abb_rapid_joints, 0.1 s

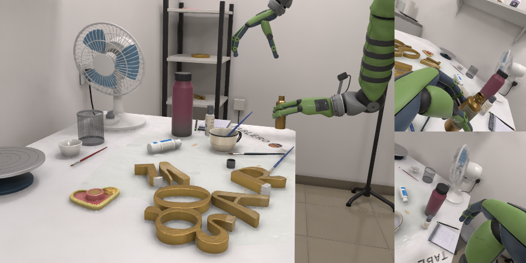R joints -24 23 -23 92 -21 32 13, 707 -242 282, 0 0 -100, 100 0 0, 118, tips 15 -28 141, 23 110 144, 6 110 144. L joints -33 52 6 128 44 -78 45, 595 -80 118, 72 -54 -43, -64 -76 -11, 31, tips 15 -19 147, 23 -65 144, 6 -65 144. Torso joints 377. Camera 582 1107 387, 22 -93 -28, -97 -24 4
T_ROB_R: MoveAbsJ [-24.3,23.4,-23.1,91.5,-20.6,31.8,13.4], vmax, fine, tool0;
T_ROB_R: g_MoveTo 118.1;
T_ROB_R: Set_thumb [15.1,-27.7,140.8];
T_ROB_R: Set_index [23.2,110.2,143.8];
T_ROB_R: Set_middle [6.2,110.4,143.8];
T_ROB_L: MoveAbsJ [-32.5,52.0,5.5,128.0,44.1,-78.2,44.8], vmax, fine, tool0;
T_ROB_L: g_MoveTo 31.0;
T_ROB_L: Set_thumb [15.0,-18.7,147.3];
T_ROB_L: Set_index [23.3,-64.7,144.2];
T_ROB_L: Set_middle [5.8,-64.7,144.2];
Set_torso [377.2];

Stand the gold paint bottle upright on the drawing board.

T_ROB_L: MoveAbsJ [-35.9,60.4,8.2,118.4,48.2,-81.3,46.9], vmax, fine, tool0;
T_ROB_L: g_MoveTo 16.5;
T_ROB_L: Set_thumb [17.1,-35.2,146.8];
T_ROB_L: Set_index [21.2,-51.9,139.9];
T_ROB_L: Set_middle [6.2,-57.6,140.9];
